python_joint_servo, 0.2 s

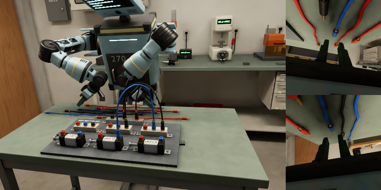R joints 108 21 -124 119 -98 104 10, 328 -231 48, -1 -70 -71, 100 0 -1, 24. L joints 117 7 -134 115 -87 90 13, 327 199 47, 0 70 -71, -100 0 0, 24. Torso joints 477. Base. Camera 1329 389 478, -91 -22 -34, -21 98 -6
right.servo_j([1.878, 0.366, -2.165, 2.069, -1.712, 1.817, 0.180])
right.gripper.move(0.024)
left.servo_j([2.046, 0.127, -2.342, 2.015, -1.525, 1.578, 0.221])
left.gripper.move(0.024)
torso.move(0.477)
base.move(0.000, 0.000, 0.000)

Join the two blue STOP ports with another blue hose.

right.servo_j([1.836, 0.349, -2.189, 2.032, -1.752, 1.792, 0.185])
left.servo_j([1.969, 0.145, -2.328, 1.980, -1.583, 1.607, 0.233])
